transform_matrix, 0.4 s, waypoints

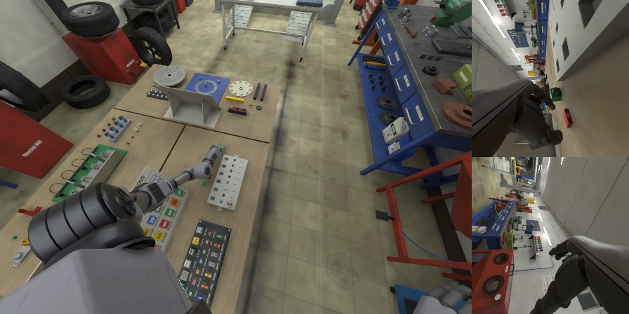R 509 -376 1270, 72 -62 -30, 67 53 52, 96, tips 15 -12 123, 26 105 124, 5 106 125, -16 106 122, -40 102 103. L 424 564 877, 22 81 -55, -98 16 -15, 24, tips 15 -19 125, 23 -73 126, 5 -43 74, -11 -41 66, -27 -38 59. Base. Camera 201 51 1763, 31 38 -87, 78 -63 0
right matrix: 0.159 0.672 0.724 0.509 0.576 0.533 -0.621 -0.376 -0.802 0.515 -0.302 1.270; gripper: 0.096; thumb: 0.015 -0.012 0.123; index: 0.026 0.105 0.124; middle: 0.005 0.106 0.125; ring: -0.016 0.106 0.122; little: -0.040 0.102 0.103
left matrix: 0.031 -0.975 0.219 0.424 -0.565 0.163 0.809 0.564 -0.825 -0.149 -0.546 0.877; gripper: 0.024; thumb: 0.015 -0.019 0.125; index: 0.023 -0.073 0.126; middle: 0.005 -0.043 0.074; ring: -0.011 -0.041 0.066; little: -0.027 -0.038 0.059
base: 0.000 0.000 0.000

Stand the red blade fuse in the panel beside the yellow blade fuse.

right matrix: 0.158 0.672 0.724 0.509 0.576 0.533 -0.620 -0.376 -0.802 0.515 -0.303 1.270
left matrix: 0.029 -0.976 0.217 0.423 -0.567 0.163 0.807 0.564 -0.823 -0.146 -0.549 0.854; index: 0.023 -0.074 0.126; ring: -0.012 -0.040 0.065
